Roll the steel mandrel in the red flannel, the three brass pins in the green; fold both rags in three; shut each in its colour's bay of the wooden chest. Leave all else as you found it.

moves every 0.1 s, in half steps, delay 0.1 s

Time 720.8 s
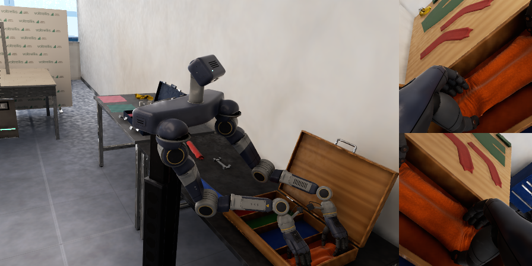C520 R617724511504600502557499418062t515508624i521585625m505584624r488581622l473583609e520681542 L660724535495600496459502591053t515488624i521420625m504420625r487419622l472417610e592672608

R495504503t501515499i500492500m500497500 L495502503
R495504503t501522498i500490500m500494500 L495502503m500500501
Rt501520497i500490499m500493500 Lm500501501
Rt501512498i500492499m500493500r500497500l500497500 L496502502
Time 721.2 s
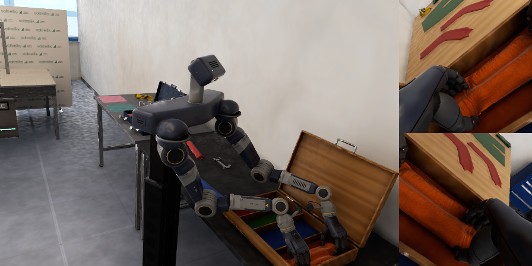C520 R616724512505600501557498418041t516524623i521577625m505582625r488578622l473580609e520681542 L659724535496600496459502591054t515487624i521420625m504418625r487419622l472417610e591673608

Rt500503500m500494500r500494500l500494500
Rt499497501i500498500m499495500r500493500l500493500 Lm500502500
Rt499495502i500500501
Rr500496500l499496500
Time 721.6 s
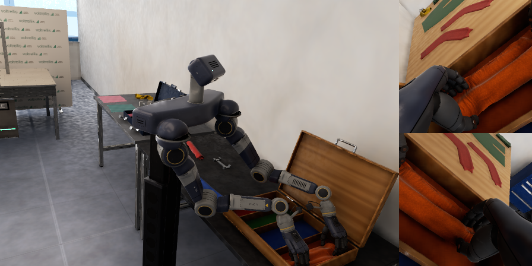C520 R616724512505600501557499418029t516530623i521571624m504576624r488572622l473574609e520681542 L659724535496600496459502591053t515487624i521420625m504418625r487419622l472417610e591673608

Rt500496501m500498501 Lm501502500
Rr500497500l500497500
Lm500503500
hold
hold
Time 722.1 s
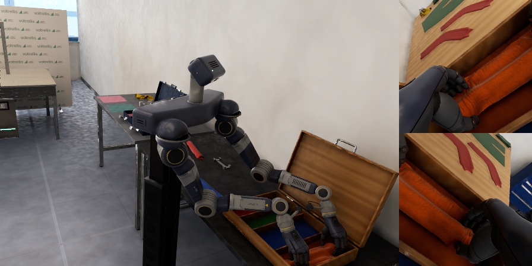C520 R616724512505600501557498418033t515525624i521571625m504574625r488568622l473570609e520681542 L659724535496600496459502591052t515487624i521420625m504420625r487419622l472417610e591673608

Rt500499500i500501500
Lm500501501
hold
R496496502 L497494500
R496486499 L497484500503500503500
R496470499503500500500t500499501 L497470500
R496458499t500494501i500503500m500501500r500508500l500507500 L499456499503500500500m500499499
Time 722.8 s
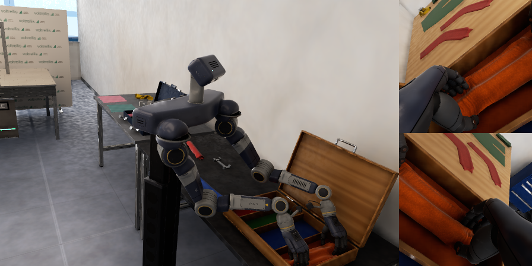C520 R616723512504600502557499418034t515524624i521572625m504574625r488568622l473570609e520681542 L659723535495600497459501591052t515487624i521420625m504421626r487419622l472417610e592672608

R494454500t500489500i500508500m500507500r500509500l500513500 L496454502
R496454502r500509500 L496454502
R496454504t500494500r500507500 L496454504
R495456506 L495454506
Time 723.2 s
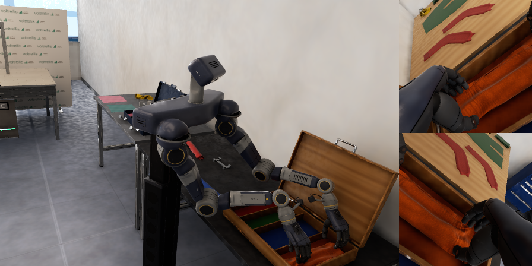C520 R616712512504600503557500418050t515515624i521579625m504580625r488577622l473582610e522680543 L659712536495600498459500591052t515487624i521420625m504420625r487419622l472417610e593671609

R492456509 L492456509
R491456510 L491456510
R492464509 L492464509
R493474507 L493474507
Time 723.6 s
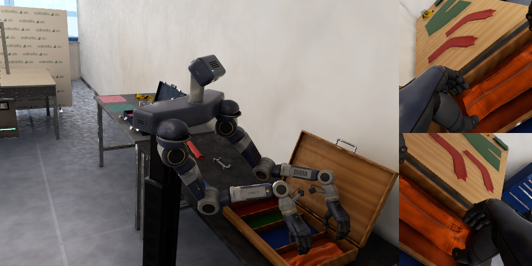C520 R614703514505600503557500418052t515513625i521580625m504581625r488580622l473583609e523679544 L658703538495600498459500591052t515487624i521420625m504420625r487419622l472417610e594670611

R495486503 L495486503
hold
hold
L497498500
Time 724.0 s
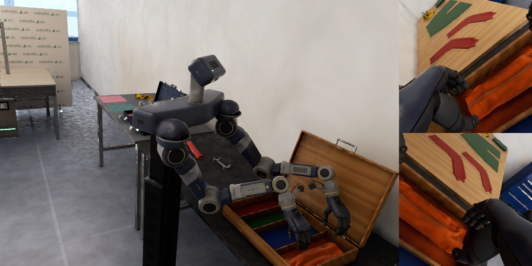C520 R614701515504600503557500418052t515513625i521580625m504581625r488580622l473583609e523679544 L658701539495600498459500591052t515487624i521420625m504420625r487419622l472417610e594670611

hold
R494498498501498501500t500505500i500495500m500495500r500495500l500496500 L490498502500498500500t500495500i500505500m500505500r500505500l500504500
R484498494500492500500 L475498507500492500500
R475500489500486500500t500502500i500499500m500498500l500496500 L460500515500484500500t500495500i500505500
R465500485500478500500t500506499i500498500m500499500l500498500 L442498520499478499500t500496500m500501500l500503500
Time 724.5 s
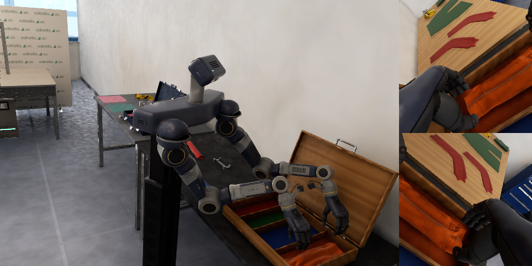C520 R612701514504600503560500420044t515517625i521576625m504576625r488576622l473579609e521680543 L655701540495600498455500589044t515483624i521424625m504424625r487423622l472421610e590674613

R458500481501472499500t500501500m500499500 L429498523499474499500t500499500m500501500l500501500
R458500481501472499500t500505500i500496500m500498500 L428500521500472500500t500495500i500503500m500501500l501501500
R462498482500472500500t500499500i500499500 L428500521501472501500t500501500i501500500e440536516
R464500484500472500500 L429500520501472501500t500501500
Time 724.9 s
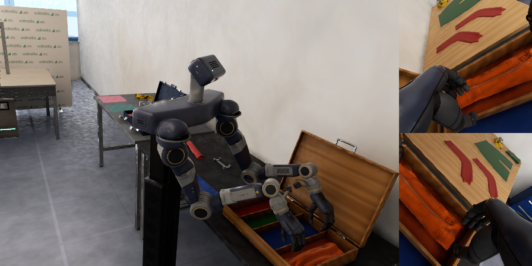C520 R604701510504600504575500434039t515521624i521574625m504575625r488576622l473578609e513685540 L640701545496600496438501578039t515480624i521426625m504425625r487424622l472422610e576684618

R465500485500472500500i500501500 L429500520500470500500t500502500i500499500
R467500486500472500500 L427500518500470500500
R467500489500472500500 L424500516503472500500
R467500489500472500500 L423502514503474500500
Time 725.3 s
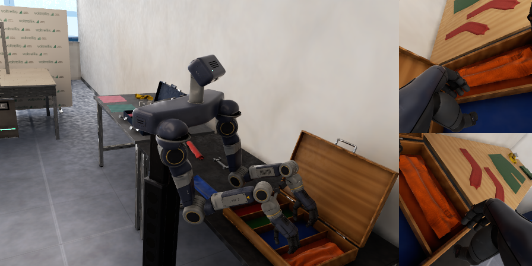C520 R597701507502600504588500452041t515519624i521574625m504575625r488576622l473578609e507688536 L625701549497600494422501562041t515481624i521426625m504426625r487424622l473422610e560690618

R468500491500470500500 L424502513501472501500
R470500492501472499500 L424502513501472501500
R473500494501476499500 L431500511501474501500
R479500497500480500500 L444500509501480501500
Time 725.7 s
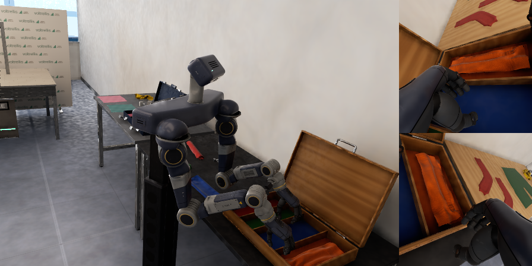C520 R591701505502600505595500469041t515519624i521574625m504575625r488576622l473578609e503690534 L610701552498600495411501546041t515481624i521426625m504426625r487424622l473422610e548693619

R486500498500486500500 L465500506500488500500
L485500502500496500500
R497500500
hold
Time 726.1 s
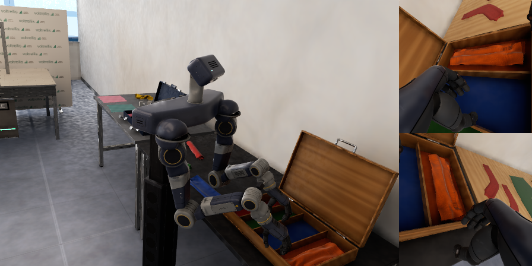C520 R588701505502600505598499480041t515519624i521574625m504575625r488576622l473578609e502690533 L602701553499600495407501537041t515481624i521426625m504426625r487424622l473422610e541693619

hold
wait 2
L499500501
R499500501 L499502501
hold
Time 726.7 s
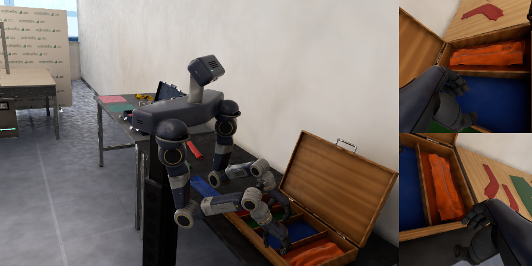C520 R588701505502600505598499480041t515519624i521574625m504575625r488576622l473578609e502690533 L602701553499600495407501537041t515481624i521426625m504426625r487424622l473422610e541693619

hold
hold
B499500502
B494501508
B487502519
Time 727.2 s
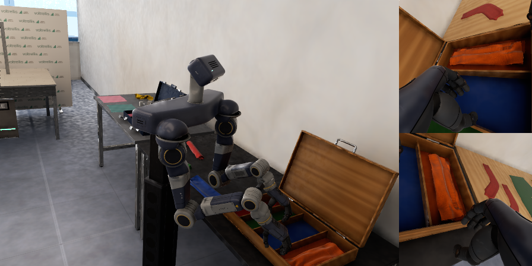C520 R588702505502600505598499480041t515519624i521574625m504575625r488576622l473578609e501690534 L602702554498600495407500537041t515481624i521426625m504426625r487424622l473422610e540693621

B480503530
B473504540
R495496506499500501500 B466505549
B461506557
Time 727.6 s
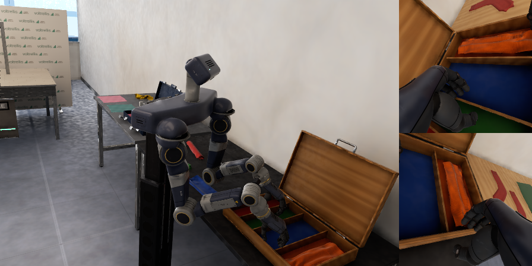C520 R588701522501600506600500490041t515519624i521574625m504575625r488576622l473578609e498690543 L597701571499600495404500527041t515481624i521426625m504426625r487424622l473422610e526693633

B457506564
B454506570
B451506574
B448506577
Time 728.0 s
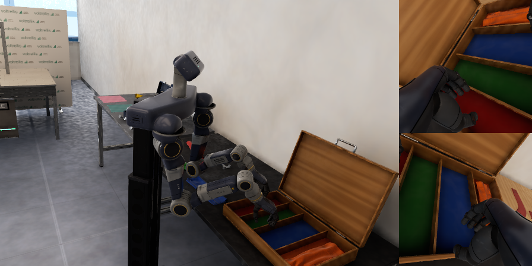C520 R583701555499600505599500511041t515519624i521574625m504575625r488576622l473578609e491690557 L582701605500600494400500507041t515481624i521426625m504426625r487424622l473422610e499693651

B447506578
B448506578
L497498497 B449506576
B451506572
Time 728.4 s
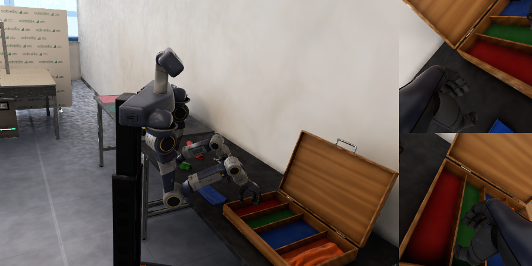C520 R569701591498600505594500534041t515519624i521574625m504575625r488576622l473578609e479690572 L556701640502600494401501483041t515481624i521426625m504426625r487424622l473422610e464693665

B454505568
B458505562
B464505555
B470505546
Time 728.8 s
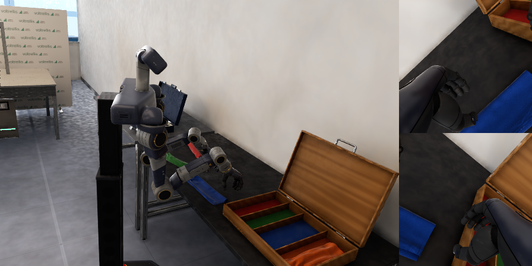C520 R550701618497600504585500552041t515519624i521574625m504575625r488576622l473578609e467690581 L528701663503600495407501463041t515481624i521426625m504426625r487424622l473422610e435693669

B475504537
B482503527
B489502516
hold
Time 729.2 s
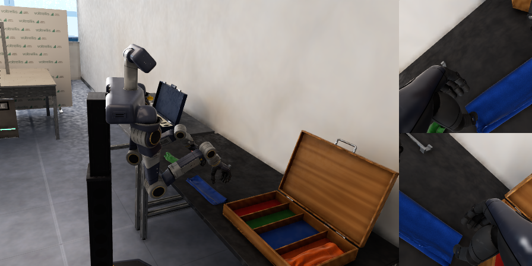C520 R539701630497600504579500561041t515519624i521574625m504575625r488576622l473578609e461690584 L512701673503600495411501454041t515481624i521426625m504426625r487424622l473422610e421693669

hold
hold
hold
R496498499
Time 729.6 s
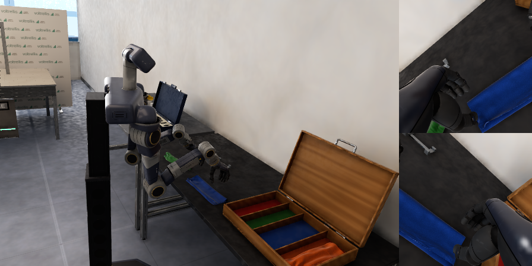C520 R539702631496600504579500561041t515519624i521574625m504575625r488576622l473578609e461690584 L512702673503600495411500454041t515481624i521426625m504426625r487424622l473422610e421693669

hold
hold
hold
hold
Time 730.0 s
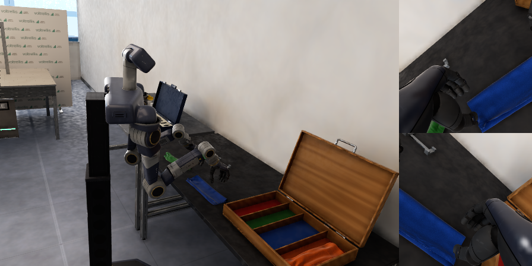C520 R539701631497600504579500561041t515519624i521574625m504575625r488576622l473578609e461690584 L511701673503600495411501454041t515481624i521426625m504426625r487424622l473422610e421693669

hold
R500508500 L500508500
R503520500 L503520500
R506532500 L507532501
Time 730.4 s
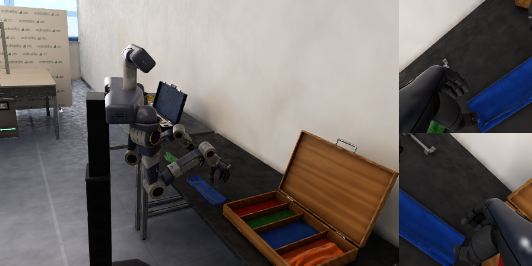C520 R539703631497600504579500561041t515519624i521574625m504575625r488576622l473578609e461690583 L512703673503600495411501454041t515481624i521426625m504426625r487424622l473422610e420693668

R508540500 L510540501
R507544501 L509544502
R504544501501500499500 L506544502
R503544500 L503544500
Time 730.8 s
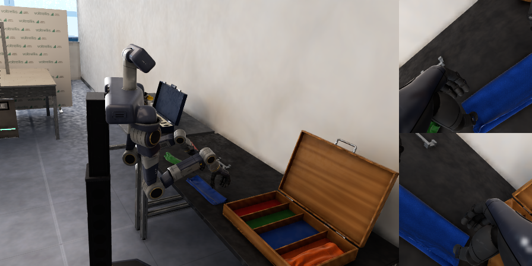C520 R541712631497600504579500561041t515519624i521574625m504575625r488576622l473578609e459691581 L514712673503600495411500454041t515481624i521426625m504426625r487424622l473422610e417693666

R500546500 L499546499
R499546499 L499546499
R497544500 L499544499
R497534500 L499534501
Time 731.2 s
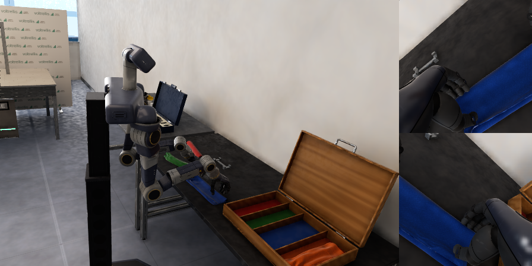C520 R542721631497600504579500561041t515519624i521574625m504575625r488576622l473578609e457692578 L515721673503600495411500454041t515481624i521426625m504426625r487424622l473422610e414692663

R499524499 L497524500
R499512499 L499512499
hold
hold
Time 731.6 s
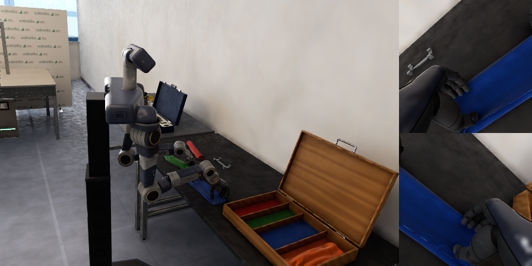C520 R542727631497600504579500561041t515519624i521574625m504575625r488576622l473578609e456692577 L515727673503600495411501454041t515481624i521426625m504426625r487424622l473422610e413692661

hold
hold
hold
R499498501 L499498501
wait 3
R499502499 L499502499
R499508499 L499506499
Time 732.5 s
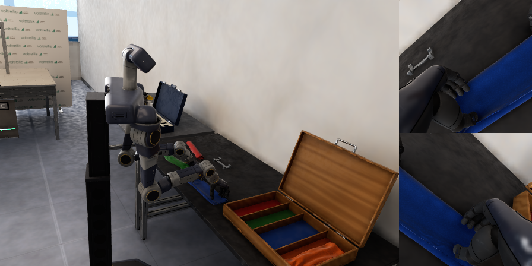C520 R542727631497600504579500561041t515519624i521574625m504575625r488576622l473578609e456692577 L515727674503600495411501454041t515481624i521426625m504426625r487424622l473422610e413692661

R499510499
R497510500 L499502499
R497510500 L499502499
hold
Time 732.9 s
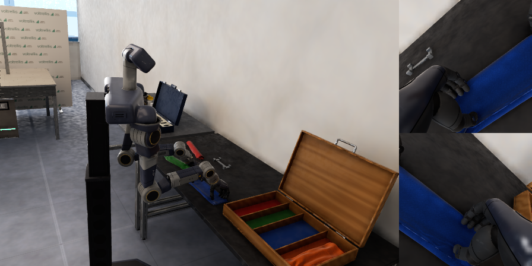C520 R542728632498600505579499561040t515519624i521574625m504574625r488575622l473578609e456692576 L515728673503600496411501454041t515481624i521426625m504426625r487424622l473422610e413692661

Rr500500499 L500504500
Rm500502501 L500504500m500499500r500501499
Rt500500501i500501501 L499504499m500499501
Rr500501500 Li500499500
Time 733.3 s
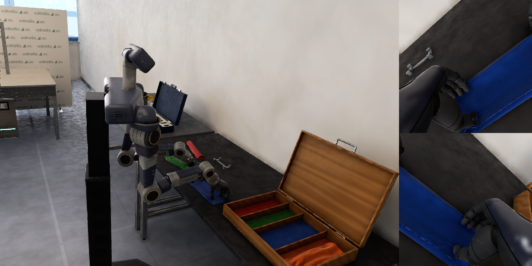C520 R542728632498600505579499561040t515519625i521574626m504574625r488575621l473578609e456692577 L515728673503600496411501454041t515481624i521425625m504426625r487425621l473422610e413692661

Ri500502501
R499508499i500502500 L499506499
hold
Rm500502501 Lm500498501
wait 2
Rt500506500i500495500m500495500r500496500l499496500 Lt500495500i500505500m500504500r500504501l500503500
R497506497 L499504499
Rt500507500i500495500m500495500r500496500 Lt500495500i500505500m500505500r500505500l500503500
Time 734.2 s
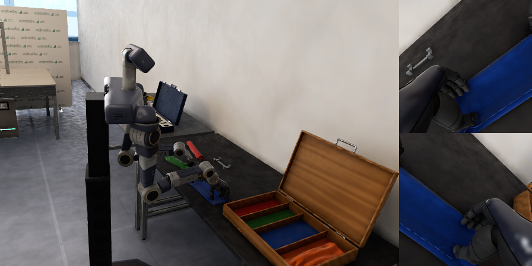C520 R542728632497600505579499561035t515521625i521571626m504571625r488573621l472575609e457692577 L515728674503600496411501454036t515479624i521429625m504428625r487427622l473424610e413692661

Rt500506499i500494500m500495500r500496500l500496500 Lt500495500i500505500m500504500r500506500l500503500
Rt500506499i500494500m500495500r500496500l500495500 Li500505500m500504500r500506500l500504500
Rt500506500i500494500m500495500r500496500 L497502500t500496500i500505500m500504501r500505500
Rt500504500i500494500m500495500r500496500l500495500 Lt500495500i500506500m500504501r500506500l500504500
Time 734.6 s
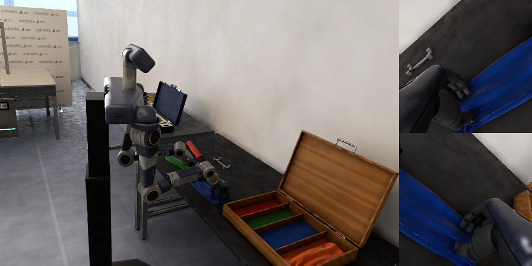C520 R542728632497600505579499561023t515527624i521565626m504565625r488568621l472570609e456692577 L515728673503600496411501454027t515475625i521434626m504433625r487434622l473428610e413692661

Rt500504500i500494500m500496500r500496501l500495500 L497504500t500495500i500506500m500504501r500506500l500505500
R499508499t500505499i500494499m500495500r500496501l500494500 Lt500495500i500506500m500505500r500505500
Rt500505500i500493500m500496501r500496500l500494500 Lt500495500i500506500m500505500r500506500l500505500
R497506497t500505500i500494500m500496501r500494500l500494500 Lt500495500i500506500m500505500r500506500l500505500
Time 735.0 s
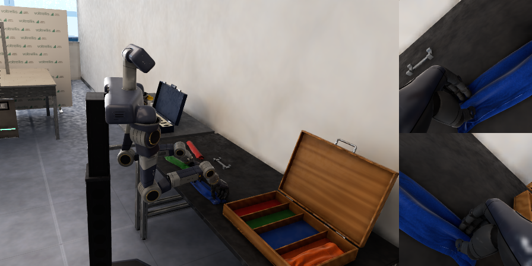C520 R542728632497600505579499561014t515531624i521559626m504560625r488563622l472564609e457692577 L515728674503600496411501454016t515470625i521441626m504439625r487441622l473433610e413692661

Ri500494500m500495500r500494500l500494500 Lt500494500i500506500m500505500r500506500l500506500
Rt500506500i500493499m500494500r500495500l500494500 Lt500494499i500507499m500505500r500506500l500506500
R497508497t500507500i500493499m500494500r500494500l500494500 L499502499t500493499i500507499m500505500r500506500l500506500
Ri500493499m500495500r500494500l500494500 Lt500493499i500507499m500505500r500506500l500506500
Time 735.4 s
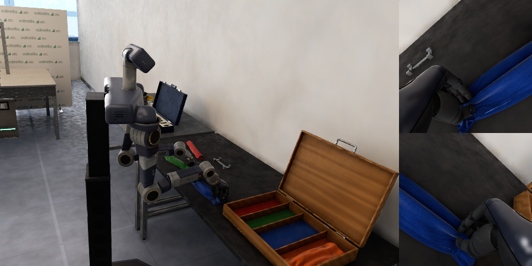C520 R542728632498600505579499561006t515533626i521553626m504554626r488557622l472556610e457692577 L515728673503600496411501454006t515466625i521446626m504444625r487448622l472441610e413692661

Rt500502499i500494498m500494500r500495500l500494500 Lm500505500r500505499l500506500
R497508497m500494500r500494500l500494500 L497504500m500505500l500506500
Rt500504498i500497499m500497499r500494500 Lt500498499i500502499m500506499l500506500
R497506497t500516496i499495498 Lm500506499
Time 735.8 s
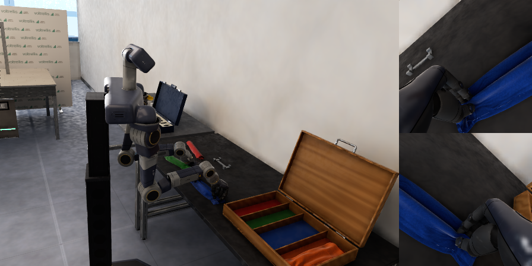C520 R542728632497600505579499561002t516532625i522550625m504549626r488549622l472549610e457692577 L515728674504600496411501454003t516466625i521448626m504448626r487453621l472448610e413692661

Rt501525492i498491496m500498497 L496504499t500487496i499508497m500503498
R497506497t502530489i498487495m501496497 Lt501478493i498512496m500504497
Lt502472490i498516494m501505496
hold
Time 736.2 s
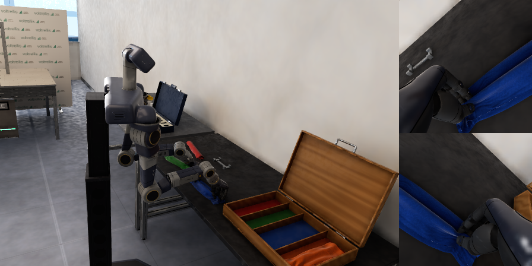C520 R542728632497600505579499561000t515536625i521551626m505551625r488547622l472549610e457692577 L515728673503600495411501454001t515464625i520449626m504448626r487453621l472450610e413692661

Rm500494497
R497508497 Lm500507496
hold
hold
hold
R497506497
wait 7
R498508496
hold
hold
R497506497
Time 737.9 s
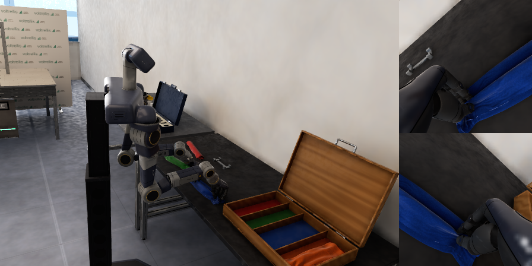C520 R542728632497600505579499561000t515536625i521551626m504551625r488547622l472549610e457692577 L515728673504600495411501454001t515465625i520449626m504448625r487453621l472450610e413692661

hold
L497506500
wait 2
R499496499 L497496500
R498488496 L497486500
R500480497 L500478500
R499476499 L497476500t503474489
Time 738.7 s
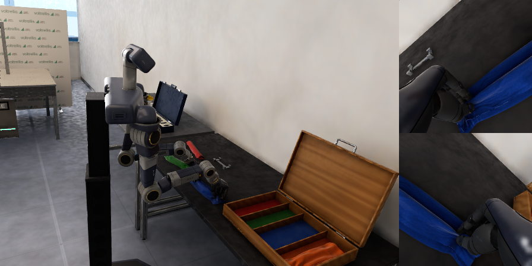C520 R542726631497600504579500561000t515536625i521551626m504551625r488547622l472549610e457692577 L515726673503600495411500454000t515464625i521449626m504449625r487453621l472450610e413692662

R497474500 L497476500
R499476499 L497476500
R499476499 L499476499
R499476499 L499476499
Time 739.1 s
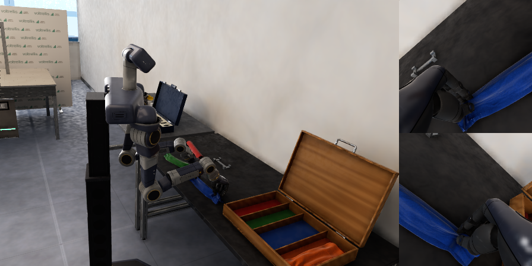C520 R542721631497600504579500561000t515536625i521551626m504551625r488547622l472549610e458692578 L515721673503600495411501454000t515464625i521449626m504449625r487453621l472450610e415692663

R499476499 L499476501
R499478499 L499478499
R499488499 L499488499
hold
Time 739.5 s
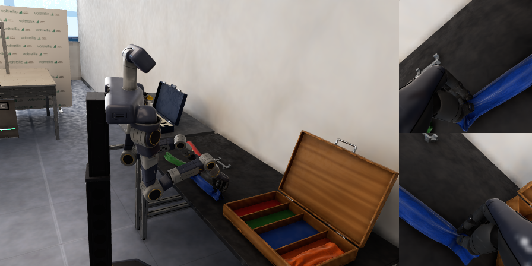C520 R542716631497600504579500561000t515536625i521551626m504551625r488547622l472549610e459691579 L515716673503600495411501454000t515464625i521449626m504449625r487453621l472450610e416692665

R499498499 L497498500
hold
hold
R499486499 L500486500
R499470499500502500500 L500472500500502500500
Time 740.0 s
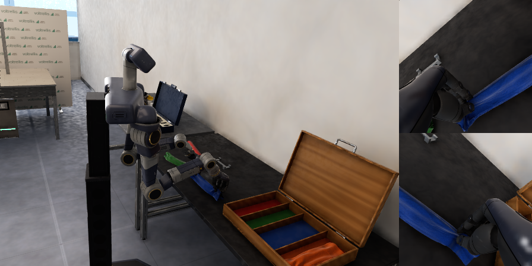C520 R542716631497600504579500561000t515536625i521551626m504551625r488547622l472549610e459691580 L515716673503600495411500454000t515464625i521449626m504449625r487453621l472450610e417693665

R500458500500504500500 L501460501500504500500
R499454499500504500500 L503456503500506500500
R497462497500508500500 L507462504500508500500
R497474497500514500500 L510472506500512500500
